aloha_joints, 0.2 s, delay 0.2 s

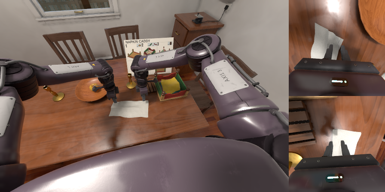R joints 94 11 -124 71 -66 24 61, 505 -87 66, -21 0 -98, -98 0 21, 26. L joints 95 16 -123 73 -63 17 59, 533 117 63, -9 0 -100, 100 0 -9, 26. Torso joints 716. Base. Head -12 56. Camera 127 -15 665, 54 -12 -83, -21 -98 0
[1.651, 0.283, -2.150, 1.278, -1.096, 0.299, 1.021, 0.24, 1.649, 0.190, -2.159, 1.242, -1.148, 0.426, 1.060, 0.24, 0.716, 0.000, 0.000, 0.000, -0.208, 0.976]

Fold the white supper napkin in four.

[1.689, 0.379, -2.143, 1.414, -1.095, 0.238, 1.043, 0.33, 1.678, 0.164, -2.194, 1.281, -1.094, 0.395, 0.975, 0.31, 0.717, 0.000, 0.000, 0.000, -0.209, 0.976]
